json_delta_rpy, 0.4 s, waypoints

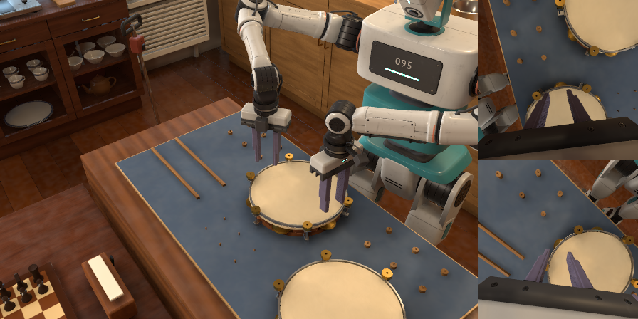R 454 -209 101, -1 0 -100, -40 92 0, 44. L 473 38 102, 1 0 -100, 99 -16 1, 44. Base. Camera 1224 536 953, -52 -58 -62, -72 69 -5

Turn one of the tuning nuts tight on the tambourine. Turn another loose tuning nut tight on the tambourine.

{"right": {"position": {"x": 57.6, "y": -9.6, "z": -6.2}, "rotation": {"roll": 0.1, "pitch": -0.6, "yaw": 49.5}}, "left": {"position": {"x": -58.8, "y": 9.1, "z": -5.5}, "rotation": {"roll": 0.1, "pitch": 0.4, "yaw": 47.3}}, "base": {"forward": 0.0, "left": -0.1, "turn_left": 0.0}}
